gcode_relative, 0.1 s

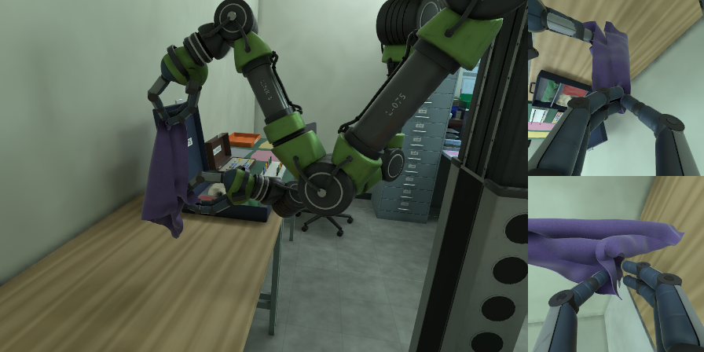R 564 88 1064, 95 14 -28, -22 -34 -91, 19, tips 0 -19 146, 12 17 147, -12 17 147. L 600 91 1247, 39 -26 -88, 83 52 21, 0, tips 0 16 143, 12 1 145, -12 2 144. Base. Camera 291 768 1356, 14 -94 -31, -99 -16 5

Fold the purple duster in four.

T1 G91 G1 X0.5 Y0.8 Z0.1 A0.0 B0.0 C0.0 S9.4
T1 M100 (thumb) 0.0 1.6 0.0
T1 M100 (middle) 0.0 -1.5 0.0
